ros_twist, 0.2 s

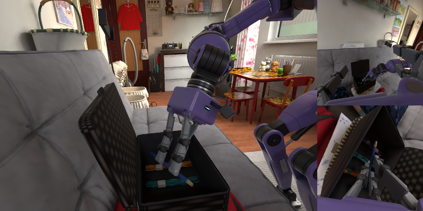R 681 250 222, 46 34 -82, 76 33 56, 7. L 411 411 628, 85 -52 -7, -48 -82 32, 128. Camera 730 552 462, -8 -94 -33, -99 10 -4

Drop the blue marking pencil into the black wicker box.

right_twist: {linear: {x: 0.011, y: -0.002, z: -0.057}, angular: {x: -0.03, y: 0.05, z: 0.00}}
right_gripper: {position: 0.024}
left_twist: {linear: {x: 0.000, y: 0.000, z: 0.000}, angular: {x: 0.00, y: 0.00, z: 0.00}}
left_gripper: {position: 0.128}
